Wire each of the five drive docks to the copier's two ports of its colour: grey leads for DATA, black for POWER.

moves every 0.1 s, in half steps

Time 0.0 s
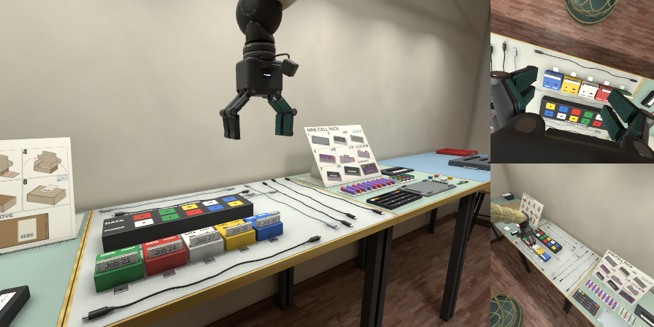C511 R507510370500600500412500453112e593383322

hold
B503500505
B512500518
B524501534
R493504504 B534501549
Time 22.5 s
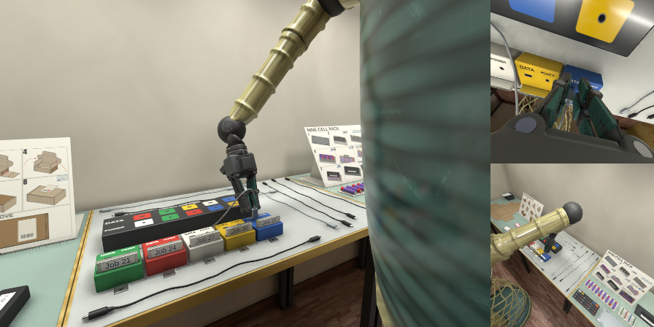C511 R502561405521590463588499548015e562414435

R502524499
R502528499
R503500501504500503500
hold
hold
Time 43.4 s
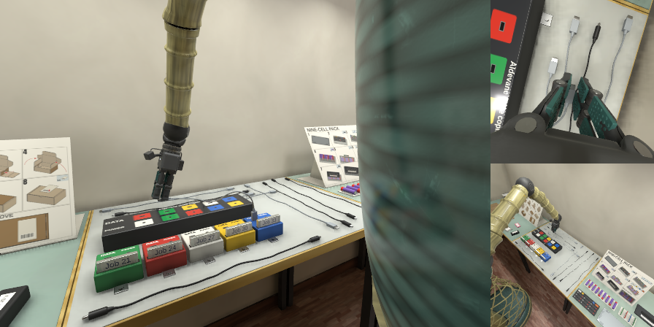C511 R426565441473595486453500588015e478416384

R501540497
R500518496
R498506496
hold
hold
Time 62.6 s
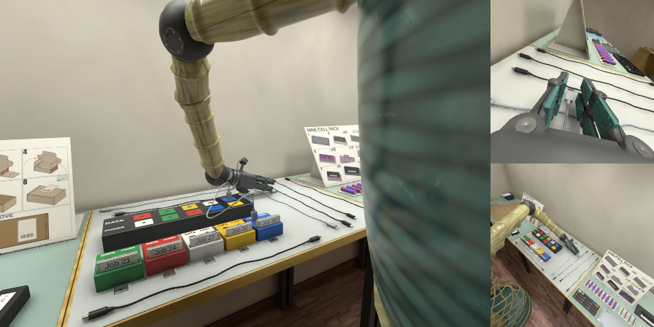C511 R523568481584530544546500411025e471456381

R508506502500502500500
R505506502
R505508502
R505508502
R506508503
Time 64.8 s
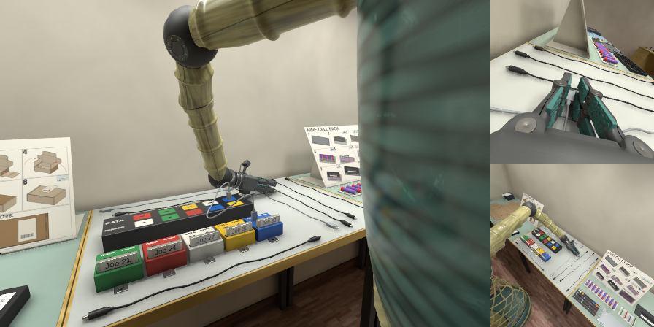C511 R525570482585530543546500411015e472458382

R500460500
R502450499
R499464498
hold
hold
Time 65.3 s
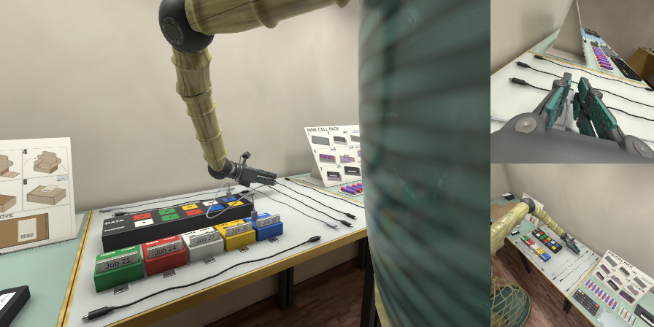C511 R525562482585531543546500411015e471451381

hold
hold
R502484499
R500466500
R496434497498502501500
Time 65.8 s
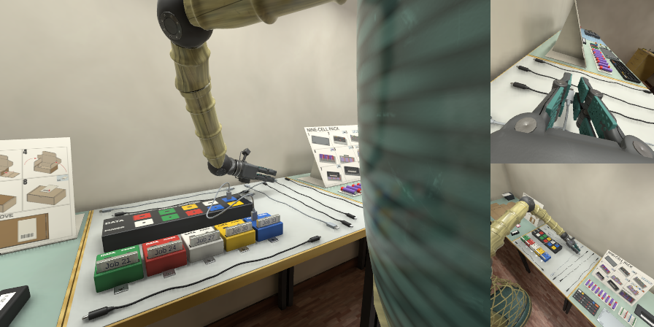C511 R525557482585531543546500411015e470448380

R494404494497504504500
R486384487496510509500
R475382475493520517500
R459394463489532526500
R448412451488540536500
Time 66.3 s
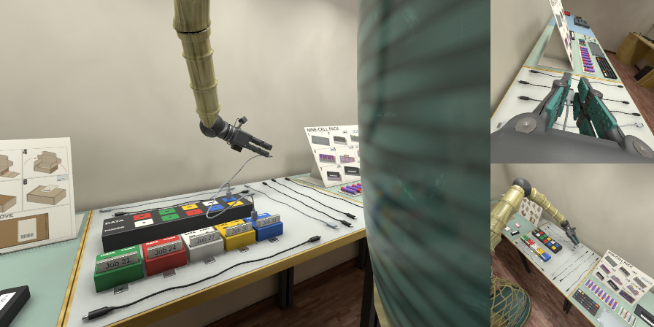C511 R518529476584546527530501405015e474417379

R437448439489548547500
R429480427490554553500
R425500420494556556500
R424504418499556557500
R423504417506558558500
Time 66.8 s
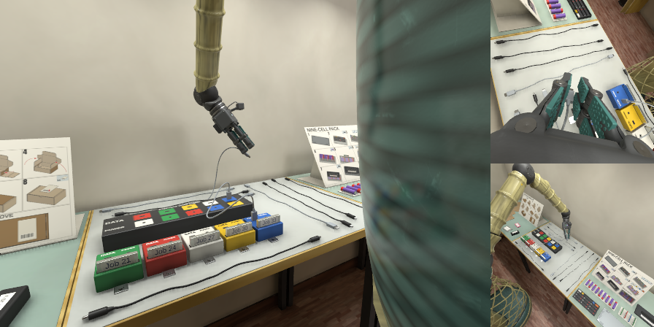C511 R499525456556583491482501402015e492390386

R421504413513558557500
R419508410519556556500
R415510407524556553500
R415510407528556548500
R414514408533554544500
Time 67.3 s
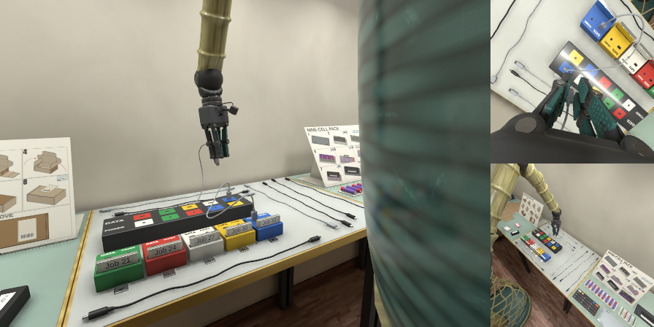C511 R476528432507600496435501424015e503370379

R416532412535550540500
R420554420534546534500
R436578437529538525500
R452592453523528517500
R473590471513516511500
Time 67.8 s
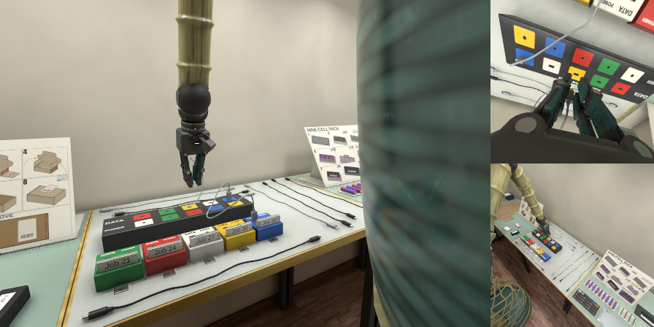C511 R459545415487596524413501450015e490375367

R489574488506508506500
R498552496
R501530497
R501512497
R499504498
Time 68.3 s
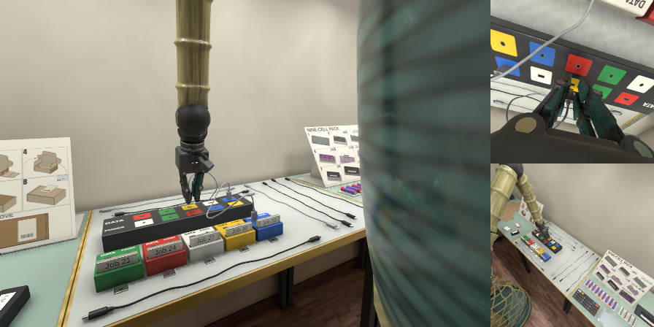C511 R459555414486596525412500452015e486384372

hold
hold
hold
hold
hold
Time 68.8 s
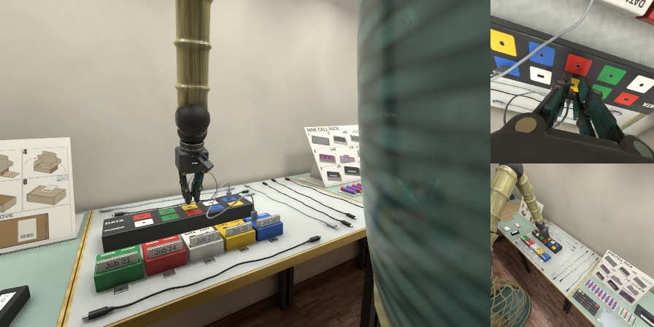C511 R458555414486596525412500452015e486385372

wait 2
R502504499
R502508499
R502510499
R502508499
R499508498502500499500
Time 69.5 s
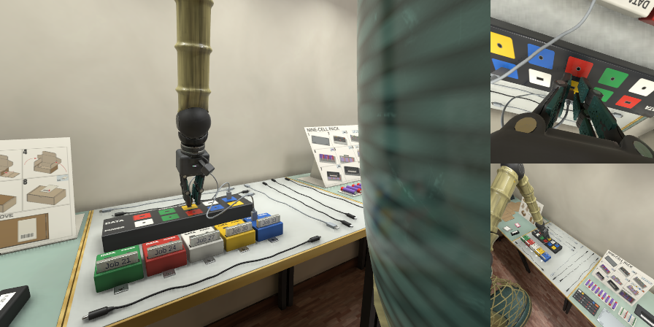C511 R459557414486596525412500452015e485386373

R499508498
R497506499
R497502499
R496502497
hold
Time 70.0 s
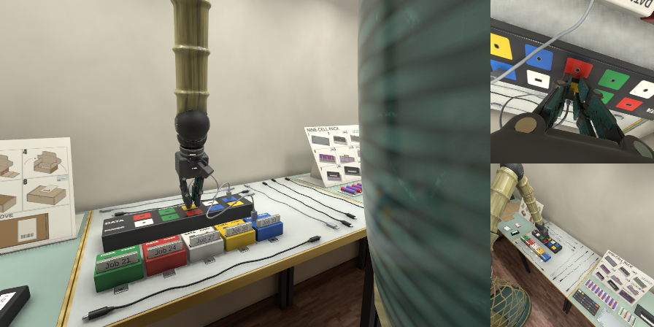C511 R459558414487596526412501452015e484388372

R499502498
R503504501
R503508501
R503512501
R502514499
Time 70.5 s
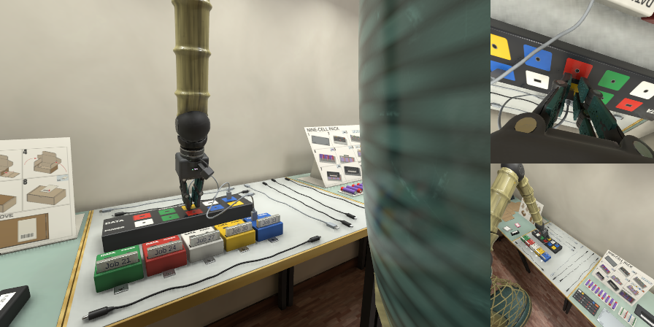C511 R459559414486595526412500452015e484388373

R502516499
R502520499
R504522498496500497500
R504524498
R503524496
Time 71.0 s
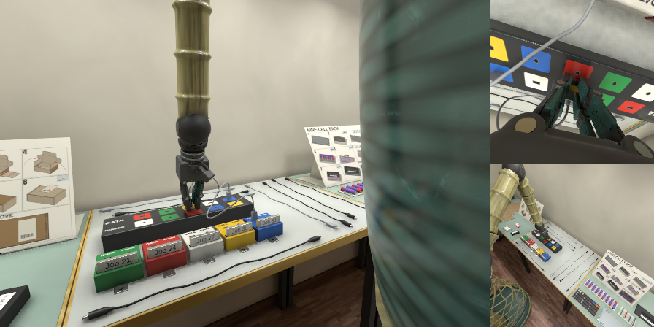C511 R459560414486595527412500452015e484389374

R503526496
R504530495
R498502501500500500500
hold
hold
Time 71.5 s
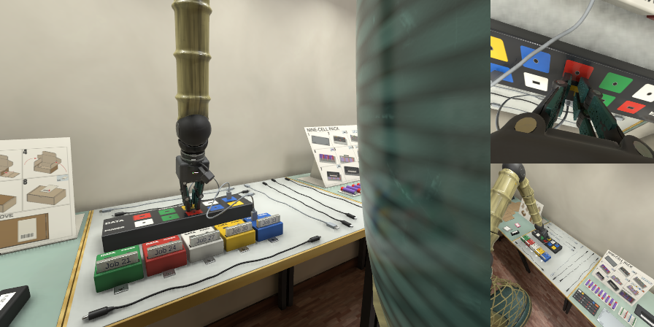C511 R458561414485595528412501452015e483389373

hold
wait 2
R498500501
hold
hold
R498500501500500500512
